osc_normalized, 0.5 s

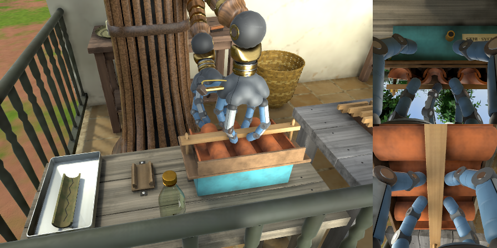R 629 205 163, 8 0 -100, -70 71 -6, 49, tips 0 -34 178, 34 1 178, 1 35 178, -32 -1 178. L 496 172 113, 78 0 -63, -45 71 -55, 85, tips 0 52 179, 52 0 179, 0 -52 179, -52 0 179. Camera 1202 -33 655, -79 12 -60, 17 99 -3

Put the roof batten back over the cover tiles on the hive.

[-0.001, 0.000, 0.053, 0.000, 0.000, 0.000, 0.37, 0.000, -0.011, 0.000, 0.010, -0.002, 0.004, -0.004, -0.001, 0.003, -0.010, 0.001, 0.004, 0.000, 0.001, 0.000, 0.000, 0.000, 0.000, 0.13, 0.000, 0.000, 0.000, 0.000, 0.000, 0.000, 0.000, 0.000, 0.000, 0.000, 0.000, 0.000]
